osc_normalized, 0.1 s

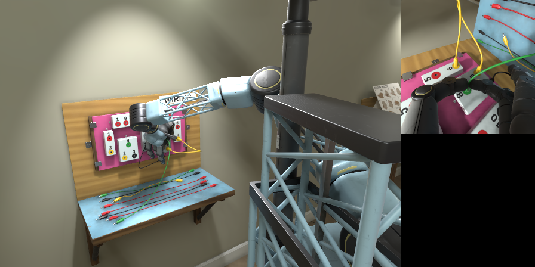R -327 823 956, 36 73 -58, -55 -34 -77, 0, tips 0 -12 156, 30 95 176, 0 11 158, -30 94 176. Base. Camera -375 -359 1342, 16 94 -29, 98 -17 -1

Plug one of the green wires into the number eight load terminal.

[0.000, 0.000, 0.000, 0.000, 0.000, 0.000, 1.00, 0.000, 0.000, 0.000, 0.000, 0.000, 0.000, 0.000, 0.000, 0.000, 0.000, 0.000, 0.000, 0.000, 0.000, 0.000]
